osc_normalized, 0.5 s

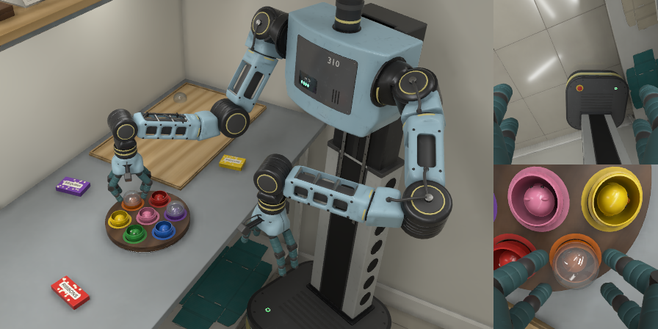R 514 -311 64, 1 0 -100, 89 -46 0, 48, tips 18 -32 130, 19 32 131, -19 33 131, -19 -32 131. L 411 151 135, 0 0 -100, 0 -100 0, 112, tips 19 66 131, 19 -66 131, -19 -66 131, -19 66 131. Base. Camera 1042 808 1051, -52 -61 -59, -77 64 2

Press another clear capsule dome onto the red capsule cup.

[-0.273, -0.253, 0.057, 0.000, 0.000, 0.000, 0.13, 0.000, 0.000, 0.000, 0.000, 0.000, 0.000, 0.000, 0.000, 0.000, 0.000, 0.000, 0.000, 0.000, 0.000, 0.000, 0.000, 0.000, 0.000, -1.00, 0.000, 0.000, 0.000, 0.000, 0.000, 0.000, 0.000, 0.000, 0.000, 0.000, 0.000, 0.000, 0.000, 0.000, 0.000]
